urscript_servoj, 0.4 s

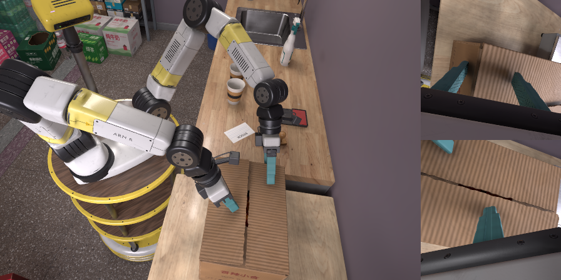R joints -2 22 36 98 -26 40 153, 610 135 257, 39 32 -86, 90 -32 29, 0. L joints -91 -23 -99 108 -21 43 44, 580 317 226, 45 -19 -87, 63 -63 46, 82. Camera 803 -123 920, -49 40 -77, 59 80 4
servoj([-0.0401, 0.3880, 0.6250, 1.7163, -0.4498, 0.7016, 2.6754]) # right
rq_move(255) # right
servoj([-1.5952, -0.4039, -1.7246, 1.8892, -0.3622, 0.7540, 0.7640]) # left
rq_move(64) # left

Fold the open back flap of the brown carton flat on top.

servoj([-0.0465, 0.3959, 0.6149, 1.7259, -0.4588, 0.6833, 2.6828]) # right
rq_move(254) # right
servoj([-1.6069, -0.4027, -1.7346, 1.8916, -0.3681, 0.7503, 0.7696]) # left
rq_move(68) # left
